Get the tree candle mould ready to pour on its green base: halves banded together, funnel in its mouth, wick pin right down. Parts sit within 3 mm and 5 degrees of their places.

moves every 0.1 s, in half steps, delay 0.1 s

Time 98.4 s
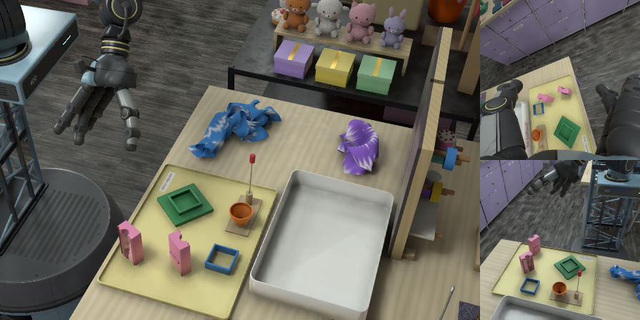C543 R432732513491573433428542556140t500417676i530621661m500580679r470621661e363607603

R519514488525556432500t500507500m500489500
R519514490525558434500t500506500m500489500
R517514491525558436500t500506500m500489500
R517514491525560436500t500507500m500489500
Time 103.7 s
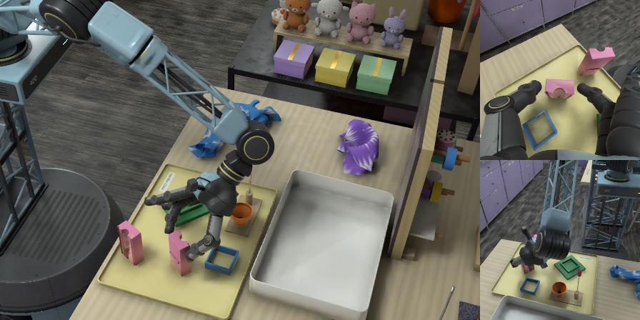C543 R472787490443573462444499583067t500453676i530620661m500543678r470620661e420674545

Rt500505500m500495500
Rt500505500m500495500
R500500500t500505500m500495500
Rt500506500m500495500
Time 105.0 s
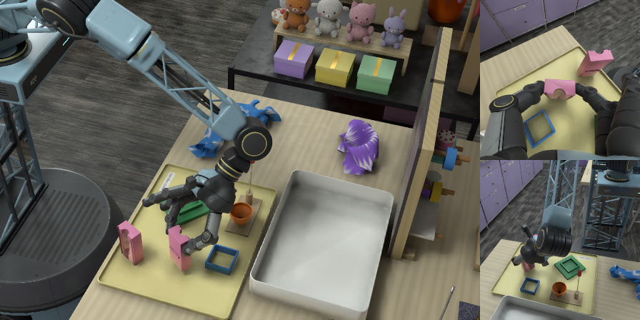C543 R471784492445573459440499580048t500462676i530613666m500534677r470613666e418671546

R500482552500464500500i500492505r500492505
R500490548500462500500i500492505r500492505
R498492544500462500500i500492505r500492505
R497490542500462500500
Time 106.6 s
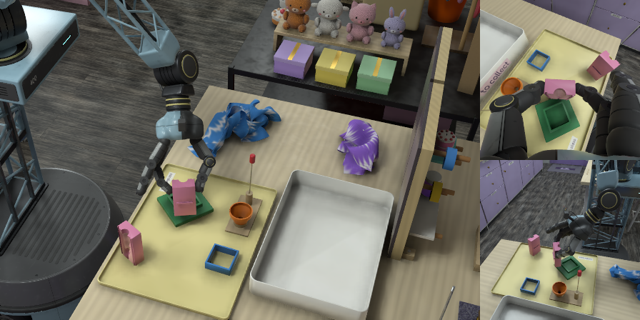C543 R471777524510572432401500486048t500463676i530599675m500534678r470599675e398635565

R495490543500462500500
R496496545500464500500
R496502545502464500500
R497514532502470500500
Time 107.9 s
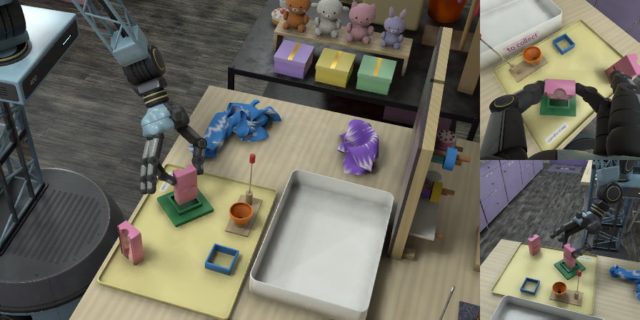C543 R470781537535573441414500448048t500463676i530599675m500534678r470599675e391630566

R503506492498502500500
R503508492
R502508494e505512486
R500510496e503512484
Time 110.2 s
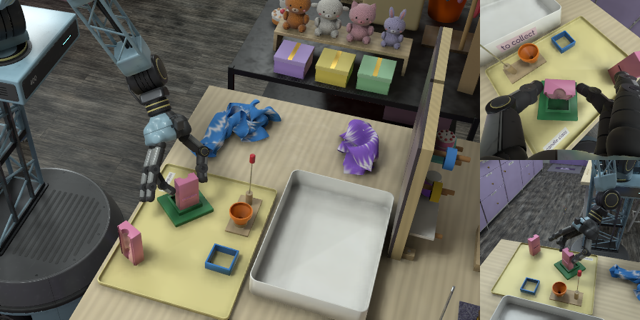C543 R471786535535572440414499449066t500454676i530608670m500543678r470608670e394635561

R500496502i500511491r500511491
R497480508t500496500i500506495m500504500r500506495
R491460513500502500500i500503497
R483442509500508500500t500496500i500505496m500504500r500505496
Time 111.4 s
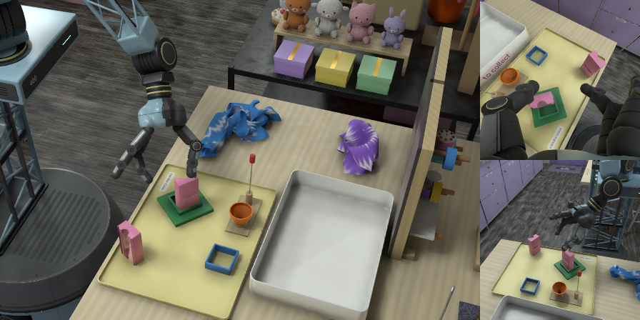C543 R462772528511573432401500483079t500448676i530624657m500550678r470624657e389627571

R483496465500538502500
R483494467500538502500
R485496467498538500500
R485496465498538500500
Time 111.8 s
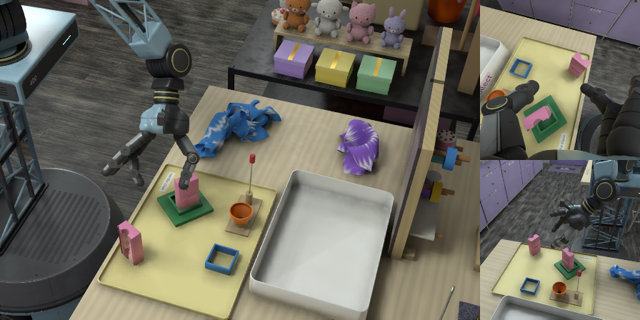C543 R458771521493573432401499510079t500448676i530624657m500550678r470625657e393630569

R483496465500538500500
R483496465500536500500
R481496465500536500500
R481496461500536502500
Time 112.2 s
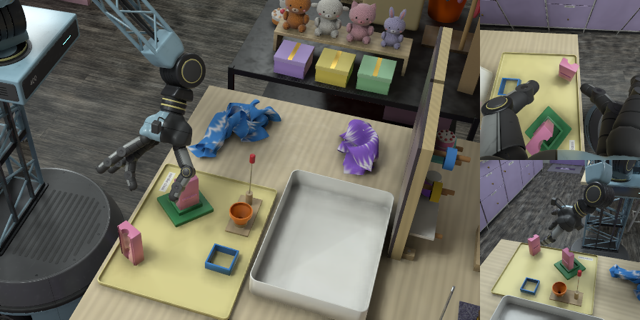C543 R454770514475573437407500536079t500448676i530624657m500550678r470625657e396634565

R479498460500538502500e507528467
R479506458500538500500
R477518460500536500500
R479528470500526500500
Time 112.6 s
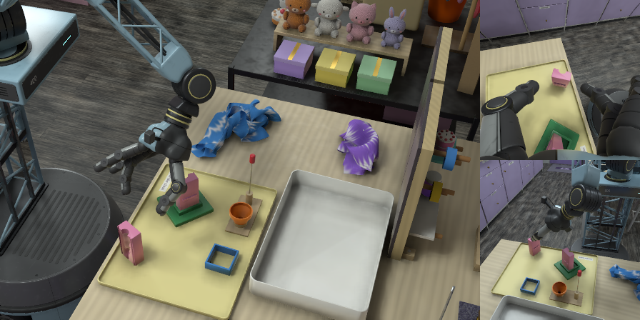C543 R450770506459573446420499560079t500448676i530624657m500550678r470625657e398639559

R486532481500514500500
R491520491498506500500
hold
hold
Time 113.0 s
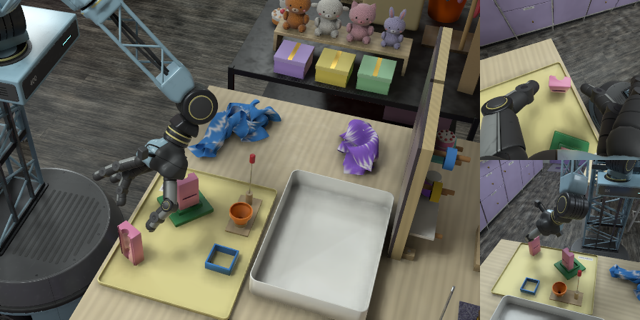C543 R446776501452573452429499570079t500448676i530624657m500550678r470625657e400644554

hold
hold
R493520493t500502500m500498500
R485538485t500505500m500495500
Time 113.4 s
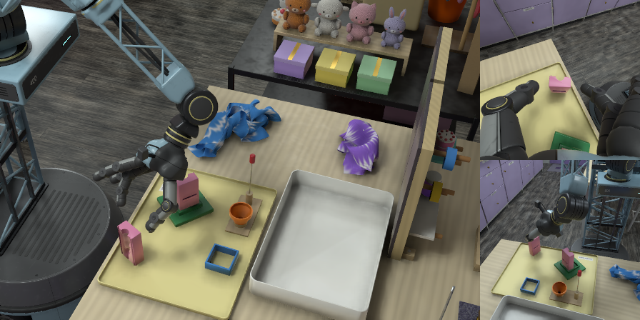C543 R446776501452573451429500570079t500448676i530624657m500550678r470625657e400644554

R480552482502500498500
R483550485t500505500m500495500
R487542491t500505500m500495500
R494532495t500505500m500495500
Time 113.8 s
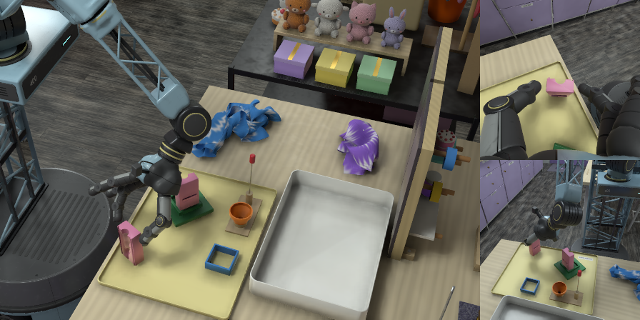C543 R443786498453574452429500570070t500452676i530624657m500545678r470625657e401649551

R496516498t500505500m500495500
Rt500505500m500495500
R498500500t500505500m500495500
Rt500505500m500495500
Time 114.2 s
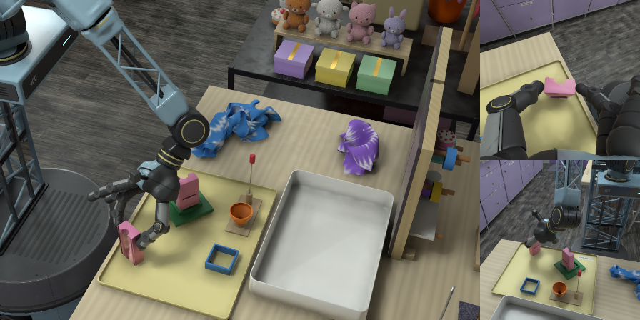C543 R442789497453574452429500570059t500457676i530624657m500540678r470625657e402651549

Rt500505500m500495500
Rt500505500m500495500
Rt500501500m500499500
Rt500505499i500498502m500492498r500498502
R500498500t500510498i500494505m500484496r500493506
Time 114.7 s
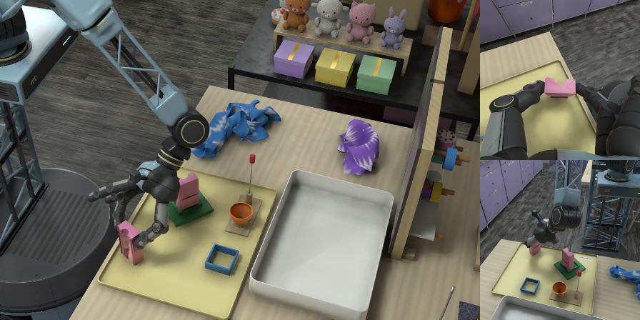C543 R442789497453574452429500570051t500461676i530624657m500536678r470625657e402651549

R500488500t500515496i500493506m500477493
R500476502i500492506m500478494r500493506
R494468523500492500500t500516496i500492506m500477494r500492506
R486468547500480500500i500492506r500492506
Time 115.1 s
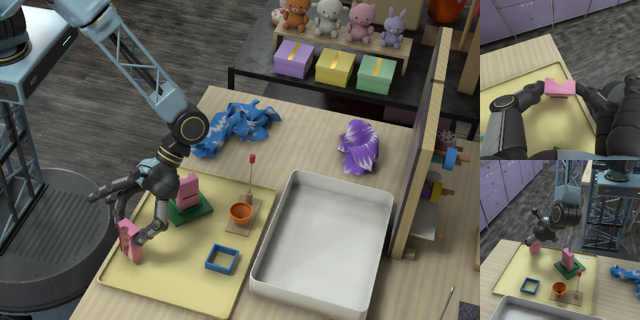C543 R442786498453574452428500570048t500463676i530617663m500534678r470618663e401649550

R481476566500470500500i500492505r500492506e473446540
R480484572500466500500i500492505r500492505e473450540
R482492570500464500500i500492505
R485492567500464500500i500492505r500497502
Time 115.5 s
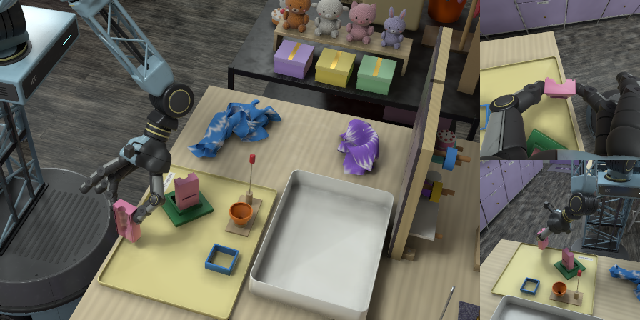C543 R438782510465574442415500553048t500463676i530607670m500534678r470608670e396639557

R491490565502464500500i500492505r500495502
R495492561502464500500i500493504r500495503
R501492558502462500500r500497502
R507492560502462500500i500498501r500496502
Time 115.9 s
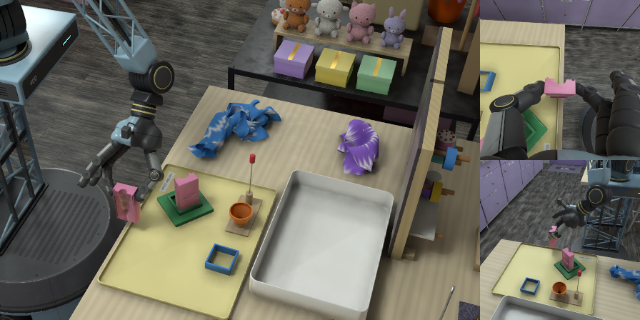C543 R437781523481574435404500528048t500463676i530598675m500534678r470602673e392631566

R514492555500464500500i500499500r500498501
R520492551500464500500
R530492544500464500500i500499500r500499500
R535492539502464500500i500498501e489488513
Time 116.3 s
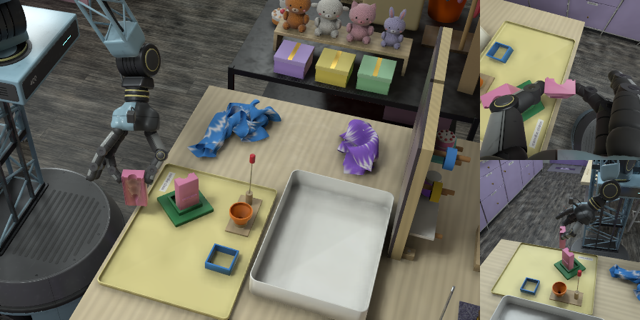C543 R441779534499574432400500502048t500463676i530596676m500534678r470600675e390626573

R545492533502462500500
R548494526500462500500r500497501
R554492526500462500500
R560492525500462500500
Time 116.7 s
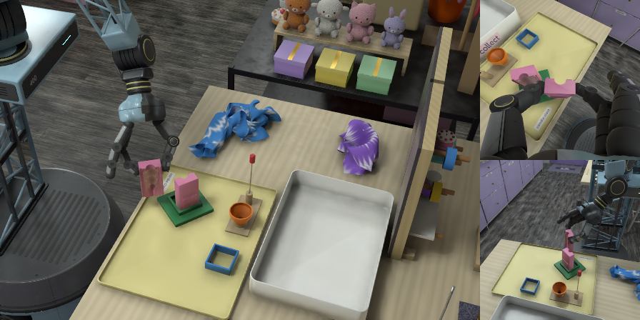C543 R450778540516574434403500476048t500463676i530595677m500534678r470597675e389624576

R562496521502464498500
R562504517502468498500
R547514506500476498500
R526522496500484500500
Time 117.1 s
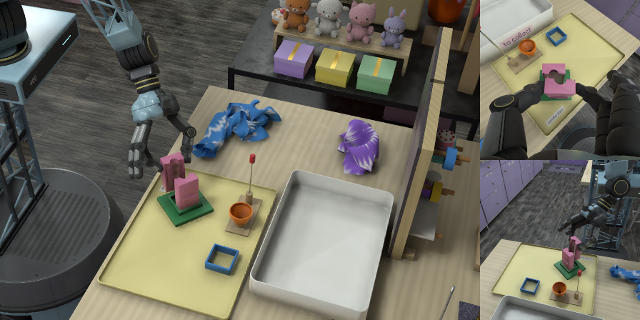C543 R463778545532574441412500453048t500463676i530595677m500534678r470596676e389624575

R509520491
R504510494
hold
R500500500500500498500
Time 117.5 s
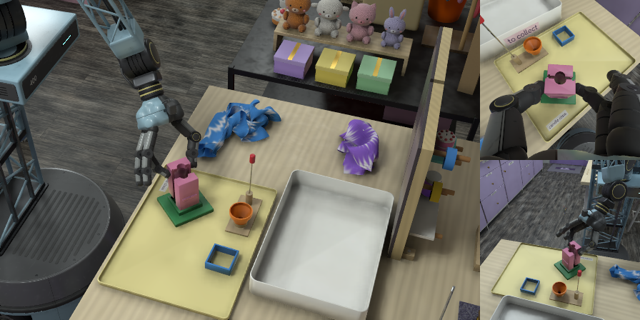C543 R466781544534574442414500449048t500463676i530595677m500534678r470596676e391627572

hold
hold
R504502496
R509504489498502502500
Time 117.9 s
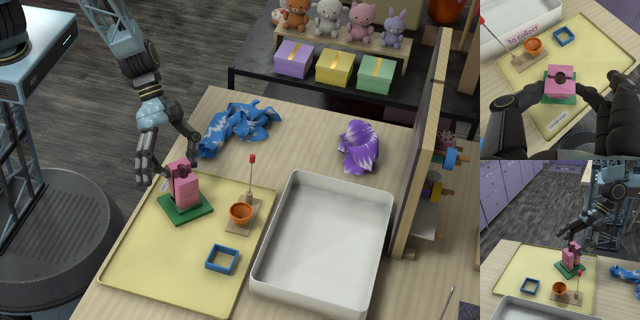C543 R466781543535574442414500449048t500463676i530595677m500534678r470596676e391628571

R509504487
R507502491
hold
R500502496
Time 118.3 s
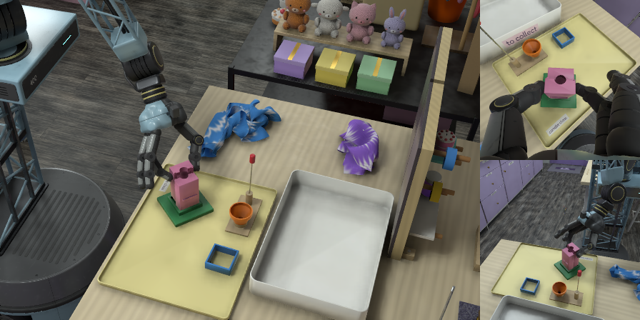C543 R467782541534574441414499449048t500463676i530595677m500534678r470596676e393629570

R498502498
hold
R498502500
R502504500
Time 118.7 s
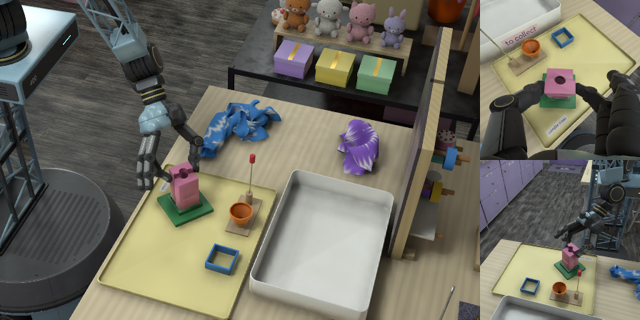C543 R467782541534574441414499449048t500463676i530595677m500534678r470596676e393629570

R502510500
R500512500e507514483
R500514500e507514483
R500512500
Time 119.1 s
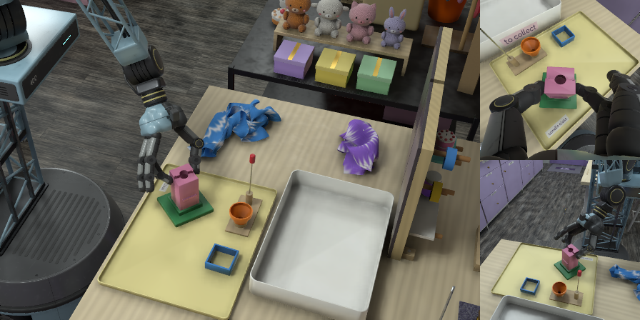C543 R467785541533574441414499450048t500463676i530595677m500534678r470596676e394631568

R502510502
hold
R500502502
R500500502
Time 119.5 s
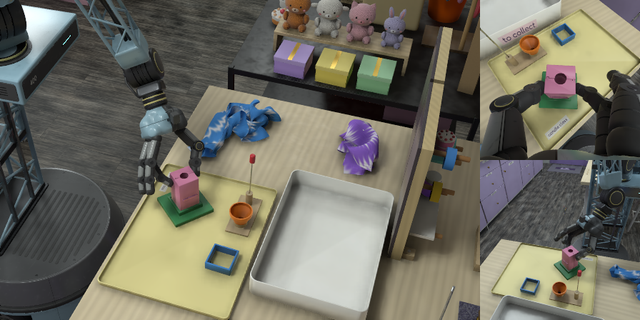C543 R468786541533574441414499450048t500463676i530595677m500534678r470596676e395633566

hold
R500500500
Rt500511497m500482495r500499500
Rt500504499m500494499
Rt500499500m500501500r500501500
Rr500501500
Rt500499500
Rt500499500m500501500
Rt500497500m500502500
Rt500493500i500510495m500507500r500509495
Rt500490500i500517491m500510500r500517490
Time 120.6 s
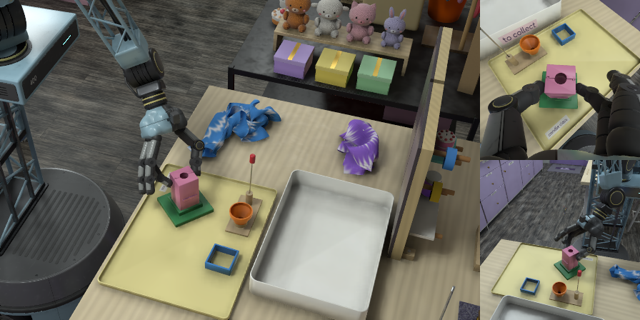C543 R468786541534574441414499449054t500460676i530595677m500538678r470596676e395633566

Rt500492500i500519489r500517490
Ri500515490m500505500r500516489
R500498500t500499500i500511491m500501500r500513491
R496482506t500497500i500510491m500503500r500510492
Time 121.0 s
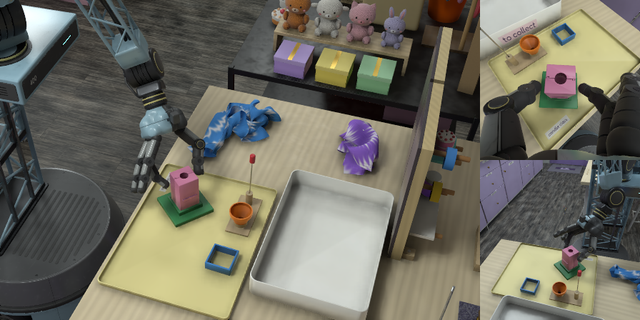C543 R468786541534574441414499449071t500452676i530615665m500546678r470616664e395633566

R495462510t500493500i500508493m500506500r500506495
R504446506502496500500m500507500r500503497
R519446490504490504500i500503498
R541474461509482507500m500502500
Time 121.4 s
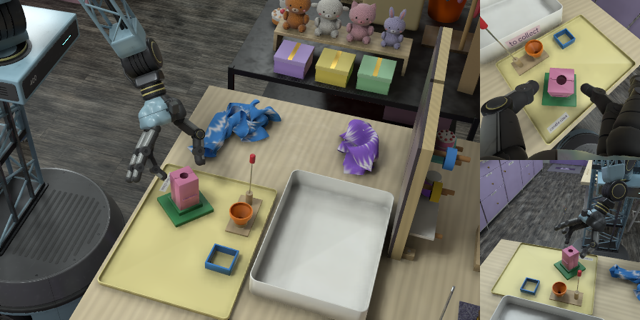C543 R468778542535574442415499448082t500447676i530624657m500552678r470624658e391627572

R559504437511474509500
R562524423515470509500e500526452
R554522425515470509500e505526457
R535516441511474509500
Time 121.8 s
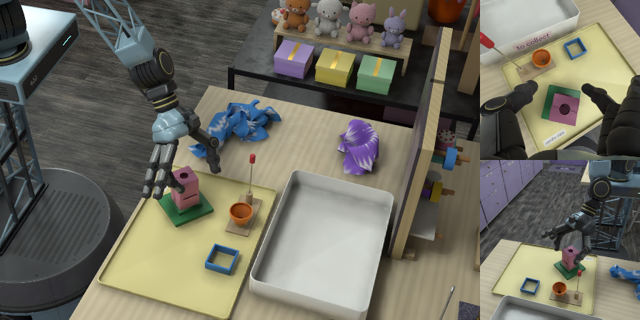C543 R479779530538581456425499433084t500445676i530625657m500553678r470624657e389627569

R523514456507480507500
R515512465504484506500e525508508
R513510465504486506500e531506516
R515506467504488506500e523508506
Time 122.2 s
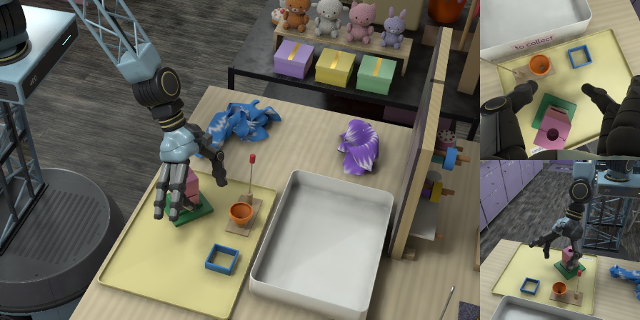C543 R484782521540585465436499423084t500445676i530625657m500553678r470624657e392630567

R512506469504490504500e502514480
R506506469502490504500e483518459
R504506472502490504500e471522444
R506506473502490504500e465526437
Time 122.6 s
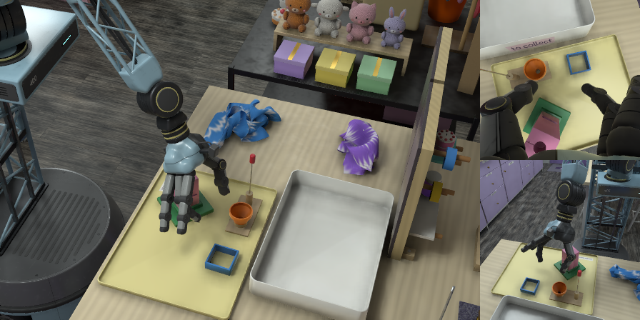C543 R486784515539587471442499419084t500445676i530625657m500553678r470624657e394633564

R506504471504490504500e463528437
R503506468504488504500e463532437
R503508458504484506500e456544425
R502512446505482508500
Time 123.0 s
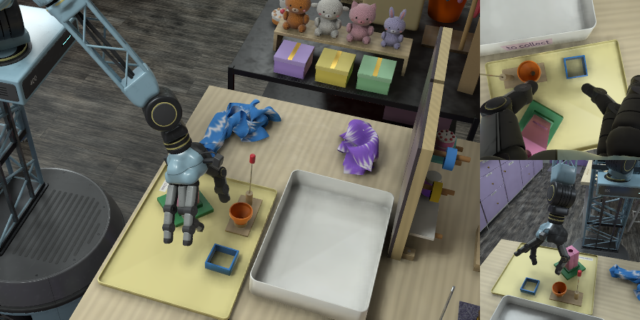C543 R487785509538589476449499414084t500445676i530625657m500553678r470624657e387639551

R501516438505480510500
R505524437505480508500
R509534443505482508500
R513540461504488506500
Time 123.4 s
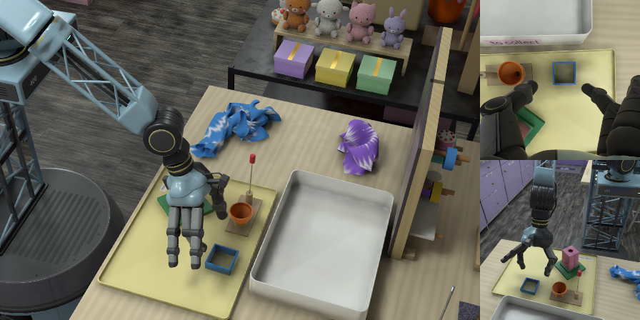C543 R488789497535593484461499408084t500445676i530625657m500553678r470624657e377653533

R513536483502492502500
R508522497
R504508500498500500500
hold
